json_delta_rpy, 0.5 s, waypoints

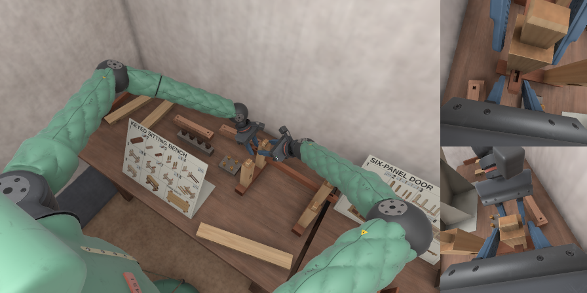R 833 114 185, -10 76 -64, 99 13 -1, 58. L 827 164 125, 6 -49 -87, -99 -13 0, 36. Base. Camera 234 -222 1193, 38 40 -83, 71 -70 -1

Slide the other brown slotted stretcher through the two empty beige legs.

{"right": {"position": {"x": -21.1, "y": -49.6, "z": 60.0}, "rotation": {"roll": -0.4, "pitch": 0.1, "yaw": -0.5}}, "left": {"position": {"x": -28.5, "y": 56.5, "z": 50.0}, "rotation": {"roll": 0.9, "pitch": 1.2, "yaw": 5.0}, "grip": 0.37}}
